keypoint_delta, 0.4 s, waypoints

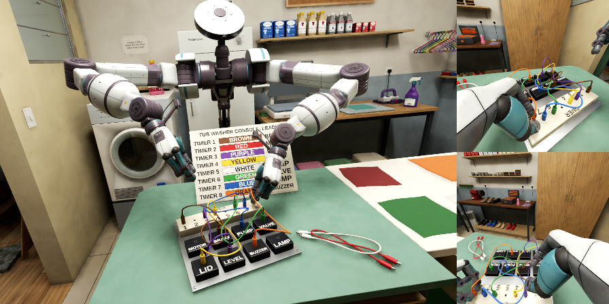R -140 325 711, 50 87 5, 10 0 -99, 14, tips 21 34 153, 23 82 155, 8 55 93. L 62 469 778, -53 85 -2, -11 -5 99, 0, tips 24 -43 152, 24 -70 154, 9 -56 79. Base. Camera 536, -2 35 94, 100 7 0

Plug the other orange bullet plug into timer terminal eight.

R500500499500500504501500495t500499500i500500500m500500500 L501513500501499501501500501t501482494i503518493m500500500 B500500500
